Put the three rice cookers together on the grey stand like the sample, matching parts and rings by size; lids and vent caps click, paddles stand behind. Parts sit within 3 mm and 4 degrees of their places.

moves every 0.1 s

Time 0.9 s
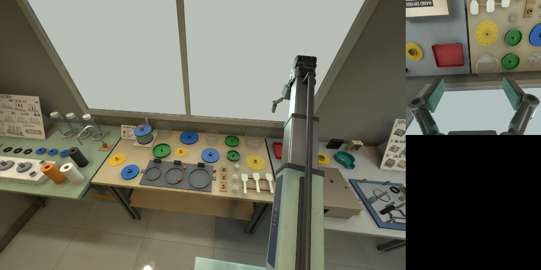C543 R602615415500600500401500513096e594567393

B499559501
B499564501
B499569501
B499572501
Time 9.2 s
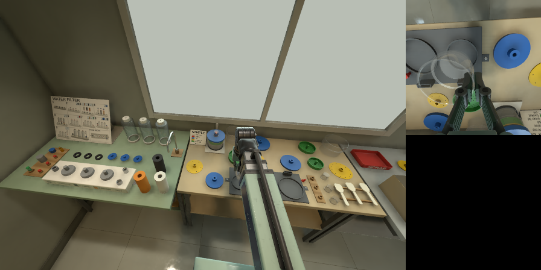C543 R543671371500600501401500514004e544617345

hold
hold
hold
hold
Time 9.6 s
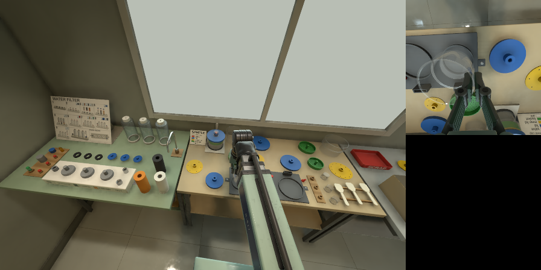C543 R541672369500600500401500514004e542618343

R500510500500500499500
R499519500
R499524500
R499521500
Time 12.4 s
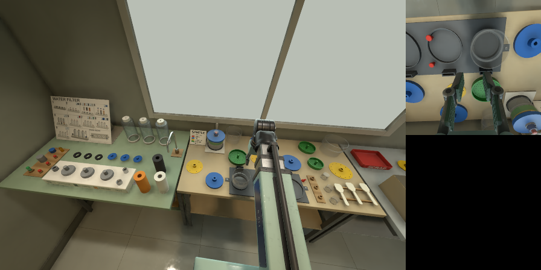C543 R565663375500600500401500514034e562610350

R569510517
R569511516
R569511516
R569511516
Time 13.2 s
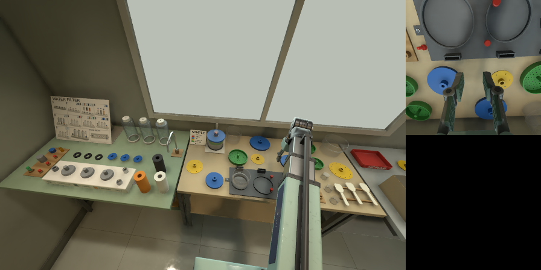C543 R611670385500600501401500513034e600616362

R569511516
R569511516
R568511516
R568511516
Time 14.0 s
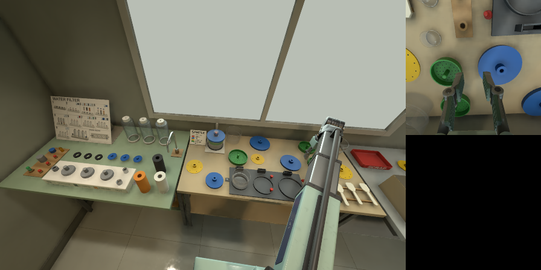C543 R656678396500600500401500514034e641622375

R555509513
R542507510499500500500
R525504506
hold
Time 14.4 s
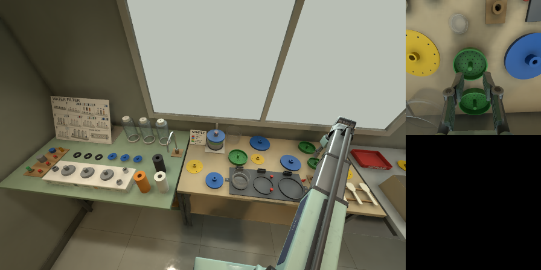C543 R672680400500600500401500513034e656624380

hold
hold
hold
R500509500
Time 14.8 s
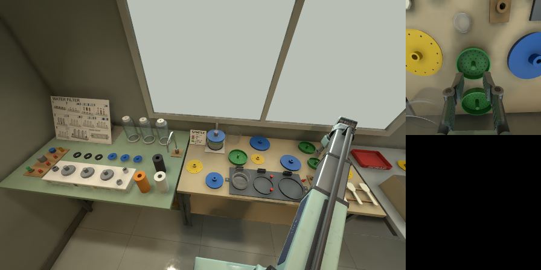C543 R673680400500600500401500513034e657624381

R500518500
R500526500
R500528500
R500526500
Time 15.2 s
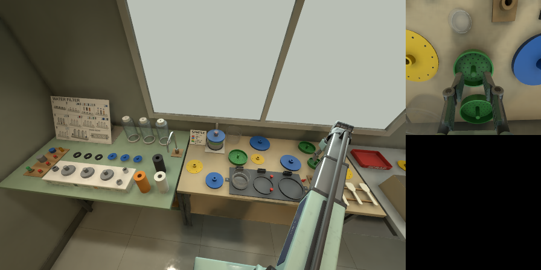C543 R673688400500600500401500513034e657630381

R500523500
R500515500
hold
hold
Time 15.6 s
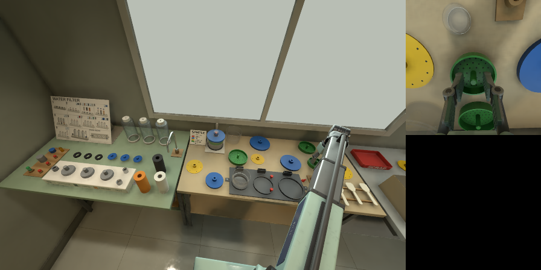C543 R673693400500600500401500513034e657635380

R500500500501500500473
hold
hold
hold
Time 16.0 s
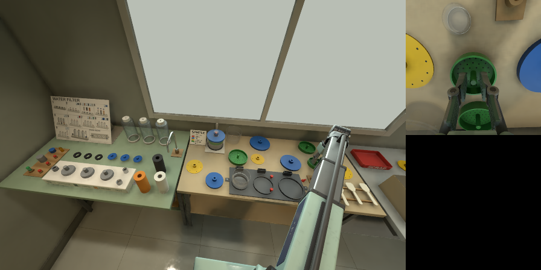C543 R673693400500600500401500514013e657635380

hold
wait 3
R496489499
R489478497
R471470492
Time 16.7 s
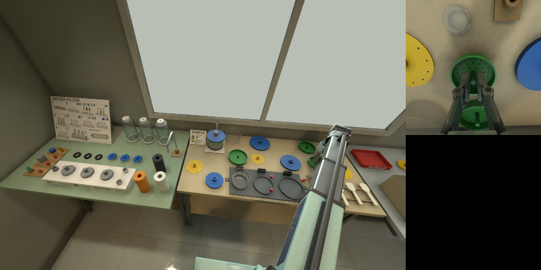C543 R672691400500600501401500513011e656633380

R454471487
R440476484
R433482482
R431486482
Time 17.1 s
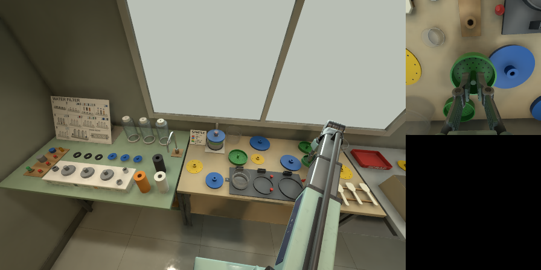C543 R655682395500600501401500514011e640625374

R430488482
R431488481
R430489481
R431489481
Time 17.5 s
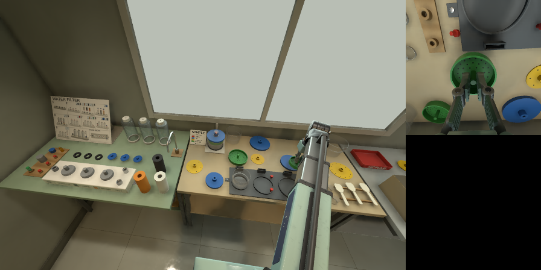C543 R632678389500600500401500514011e618622367

R431489482
R431488482
R430489482
R430489481
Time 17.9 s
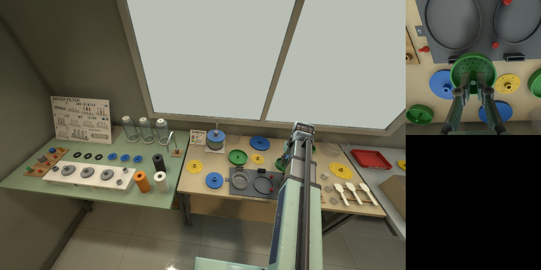C543 R609674383500600500401500513011e598619360

R430489481
R431488482
R431489482
R431489482
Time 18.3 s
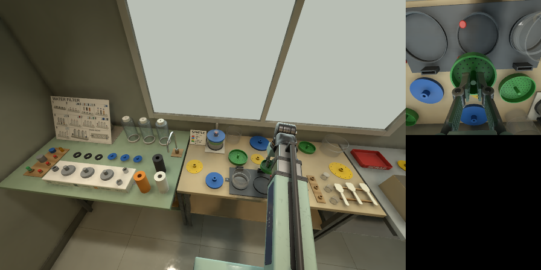C543 R586670377501600500401501513011e578616353

R431490481
R431491481
R434494482
R444499485
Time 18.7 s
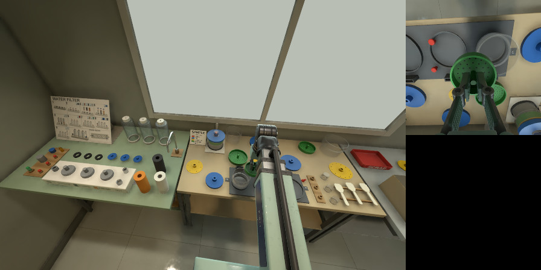C543 R563667371501600500401501513011e559614346

R458504489
R475505494
hold
hold
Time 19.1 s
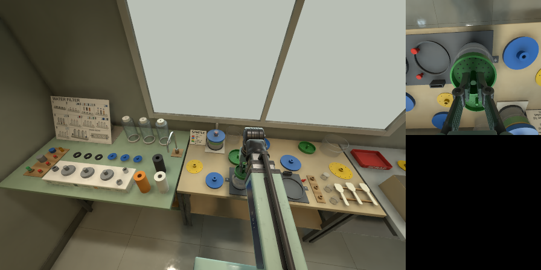C543 R552668368500600500401500513011e550615343

R500500500
hold
hold
R500506500
R500512500
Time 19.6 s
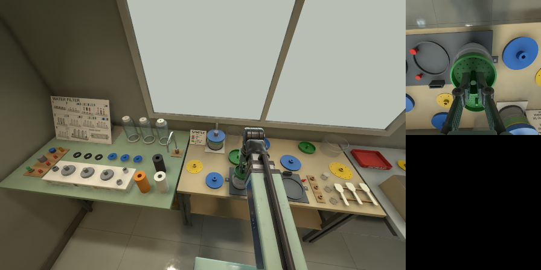C543 R552669368500600500401500513011e550615343

R500515500
R500515500
R500515500
R500518500
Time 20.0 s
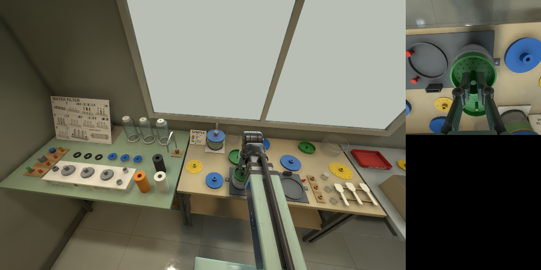C543 R552674368500600500401500513011e550619343

R500520500
R500520500
R500518500
R500514500
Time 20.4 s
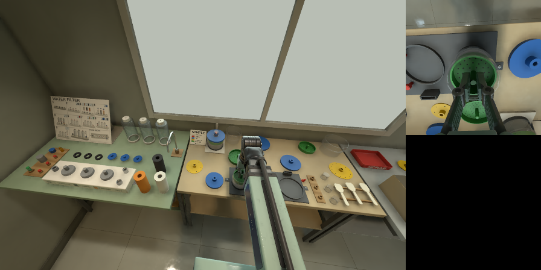C543 R552681368500600500401500513011e550624343

R500508500
hold
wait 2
R500500500500500500515
hold
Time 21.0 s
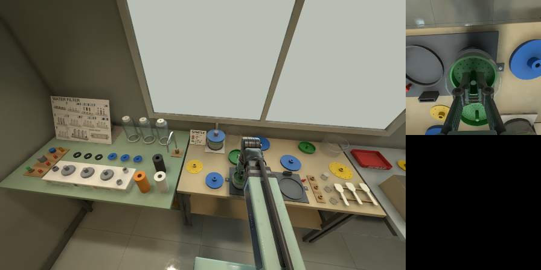C543 R552682368500600500401500513011e550626342

hold
hold
hold
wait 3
R500488500
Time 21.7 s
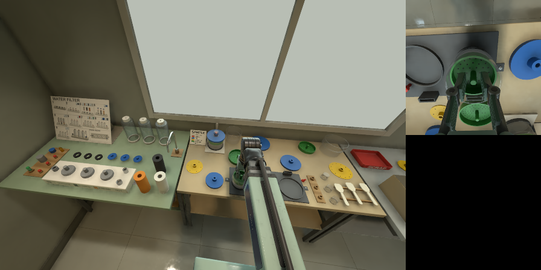C543 R552682368500600500401500513026e550626342

R501475501
R508461509
R516457519500500500518
R528470534
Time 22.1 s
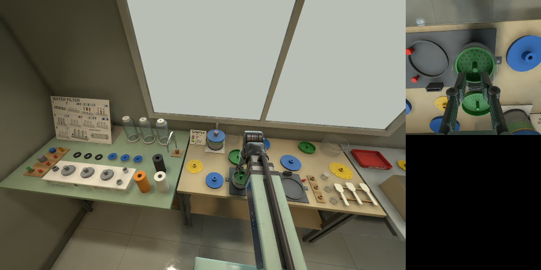C543 R554672370500600501401500513026e552618345

R537488545
R542507551
R544518553
R544523552
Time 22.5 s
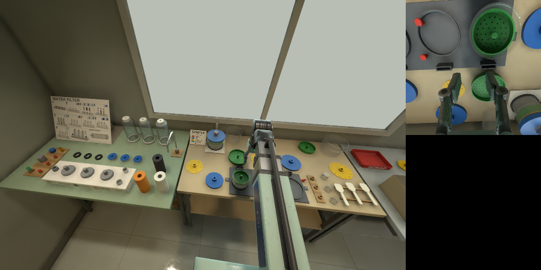C543 R566671385500600500401500513044e563617360

R543524552
R543525552
R541523550
R535520542
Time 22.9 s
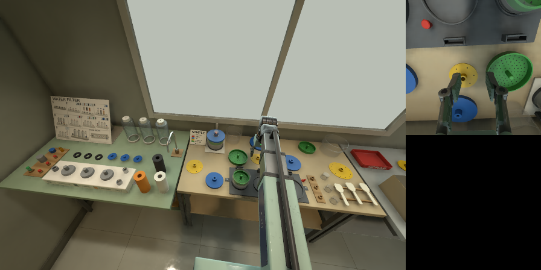C543 R580679403500600500401500513044e575623378

R527515532
R516509519
hold
hold
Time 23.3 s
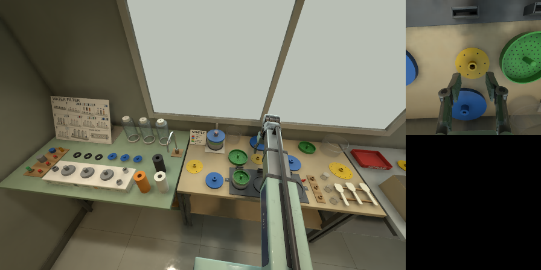C543 R587683411500600500401500513044e581626386

R500500500
hold
hold
R500509500500499500500
R500518500
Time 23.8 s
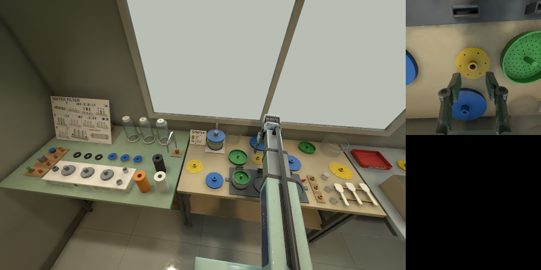C543 R587684411500600500401500513044e581627386

R501527499
R501531499
R501528499
R500524500
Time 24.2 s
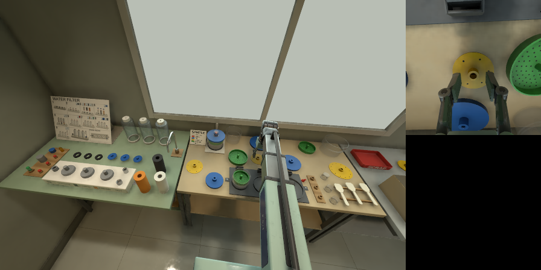C543 R588694411500600500401500513044e581635386

R500515500
hold
hold
R500500500500500500470
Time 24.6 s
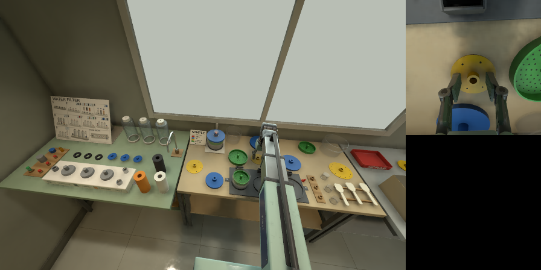C543 R588697411500600500401500513044e581638386

hold
hold
hold
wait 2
R499488498
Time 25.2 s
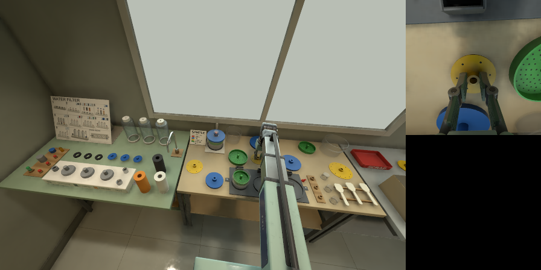C543 R588697411500600500401500513021e581638386

R496476495500500500490
R488463485
R478458474
R469459463
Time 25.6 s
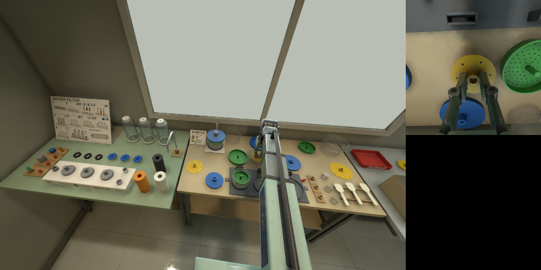C543 R585687407500600500401500513021e579630382

R463464456
R459471452
R458475449
R457477449
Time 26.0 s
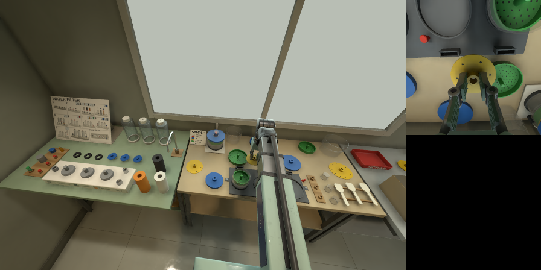C543 R572676392500600501401500513021e567621367

R458478448
R457482449
R459488451
R467499460
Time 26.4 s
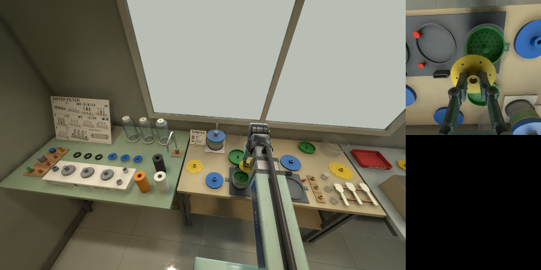C543 R558669375500600501401500513021e555616350

R477508472
R488510485
R495507494
hold
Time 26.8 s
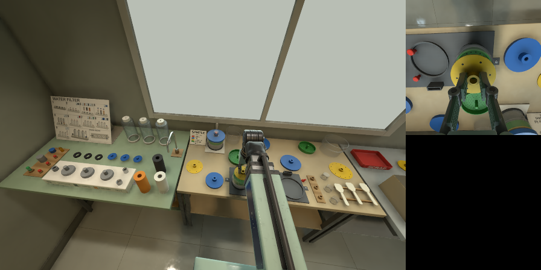C543 R552672368500600500401500513021e550618342

hold
hold
R500506500
R500511500
R500514500
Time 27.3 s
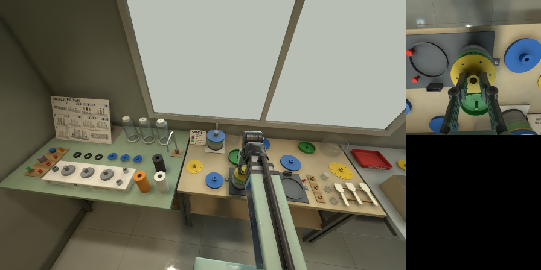C543 R552673368500600500401500513021e550619342

R500514500
R500512500
R500511500
R500511500
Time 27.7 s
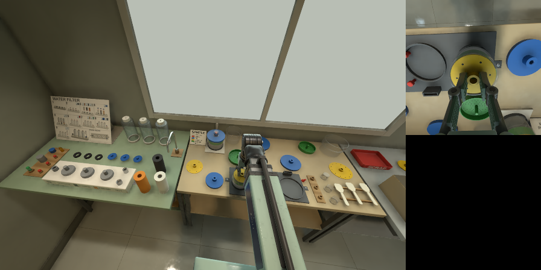C543 R552678368500600500401500513021e550622342

R500510500
R500507500
hold
hold
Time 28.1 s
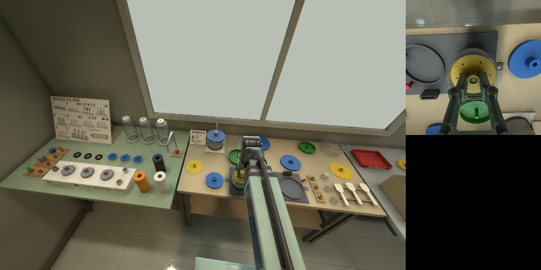C543 R552680368500600500401500513021e550624342

hold
R500500500500500500514
hold
hold
hold
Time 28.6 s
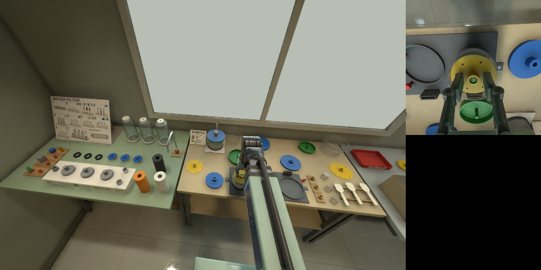C543 R552680368500600500401500513035e550624342

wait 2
R499488500
R496476500
R481470502
R463474504499500500513
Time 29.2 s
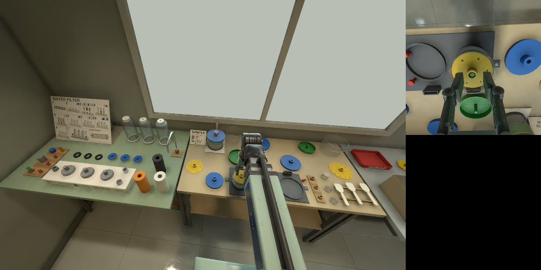C543 R550675368500600500401500513035e549620342

R446489507
R438505508
R436518507
R438524507
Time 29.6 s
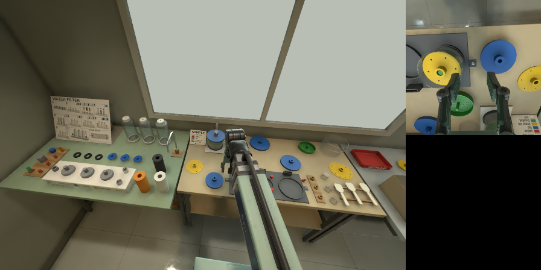C543 R532674370501600500401501513048e534619345

R450525505
R464523504
R480517502
hold
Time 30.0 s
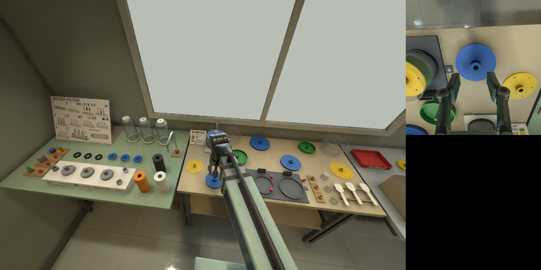C543 R518681372501600499401501513048e523625347

hold
hold
hold
hold
R500508500
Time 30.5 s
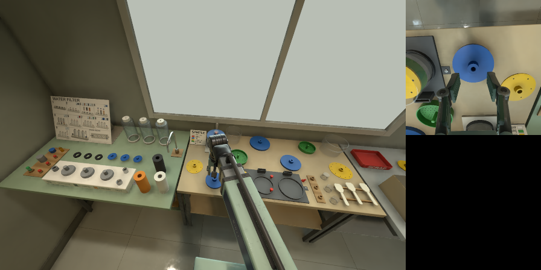C543 R517682372500600500401500513048e522626347

R500517500
R500525500
R500527500
R500525500
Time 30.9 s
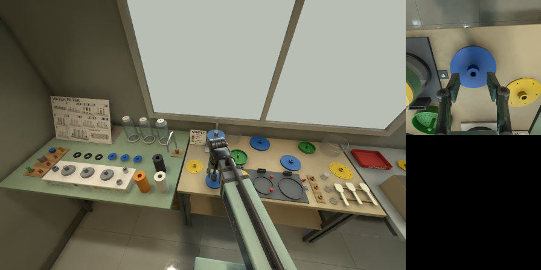C543 R517689372500600499401500513048e522631347

R500521500
R500514500
hold
hold
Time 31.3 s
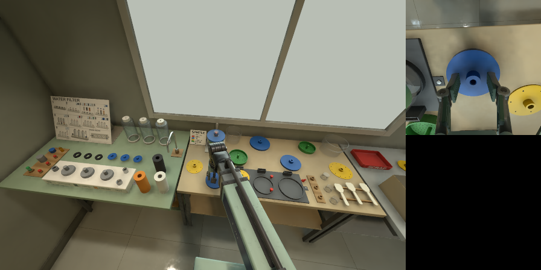C543 R517694372500600500401500513048e522636347

R500500500500500500464
hold
hold
hold
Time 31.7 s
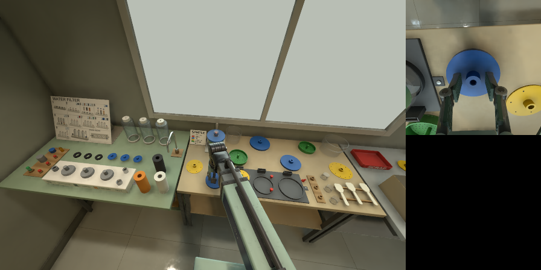C543 R517694372500600500401500513033e522636347

hold
hold
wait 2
R500489500
R501476500
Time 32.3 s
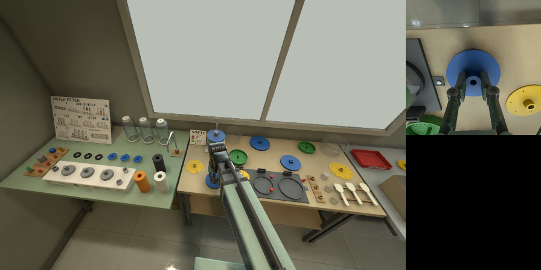C543 R517694372500600500401500513024e522635347

R505458499
R510447499
R521444498
R532448496
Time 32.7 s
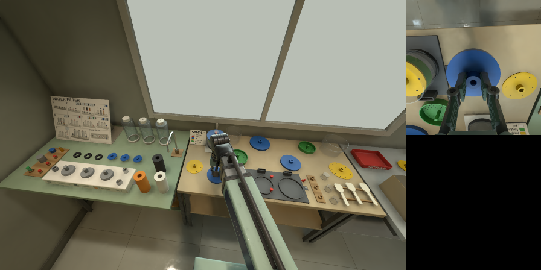C543 R520678372500600500401500513024e525623347

R546460494
R557473493
R563486492
R562496493
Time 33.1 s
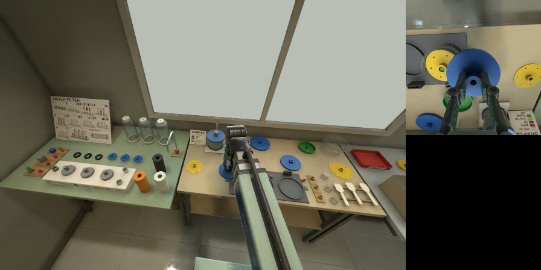C543 R536667370499600500401499513023e539614345

R551504494
R538508495
R522508497
hold
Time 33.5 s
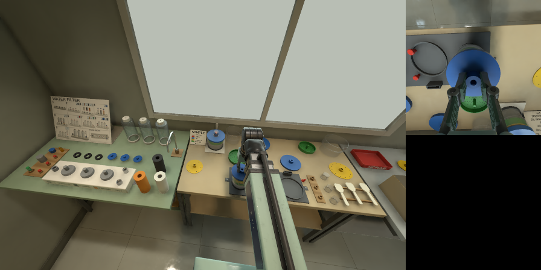C543 R551669368499600500401500513023e550615343

hold
hold
hold
R500507500
R500514500
